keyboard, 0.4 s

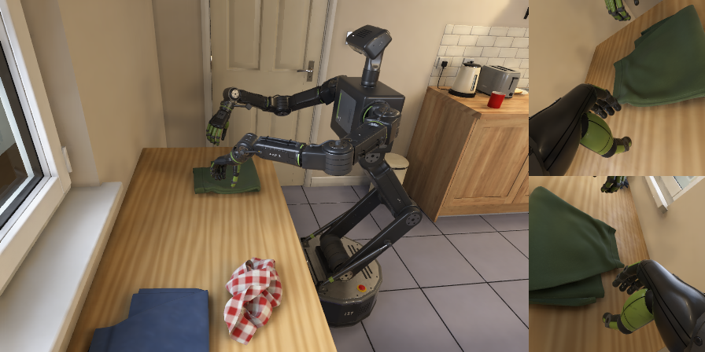R -174 667 1445, -12 99 0, -35 -4 -94, 48, tips 15 16 124, 21 78 126, 4 78 125, -13 79 122, -28 81 109. L -104 666 1084, -11 99 -3, 65 5 -76, 48, tips 15 -15 125, 21 -78 125, 4 -78 125, -12 -79 122, -28 -81 109. Base. Camera 1574, 3 51 86, 100 -5 0

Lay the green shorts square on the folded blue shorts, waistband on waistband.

R> d29 r24 w36 k1 e11 l5 z2 middle 0 1 0 L> d33 r23 w5 i2 q11 l5 z2 index 0 -1 0 middle 0 -1 0 little 0 -1 0
